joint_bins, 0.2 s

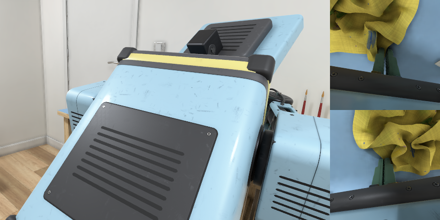R joints 140 -8 -81 53 89 -98 -48, 620 75 795, 7 2 -100, 94 33 7, 1. L joints 141 40 -84 92 96 -99 -40, 597 215 794, 4 -1 -100, -100 6 -4, 6. Torso joints 161. Base. Camera -307 -187 1058, 85 48 -23, 51 -86 9

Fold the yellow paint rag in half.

128 128 128 129 128 128 128 0 130 125 129 122 132 122 126 21 128 128 128 128
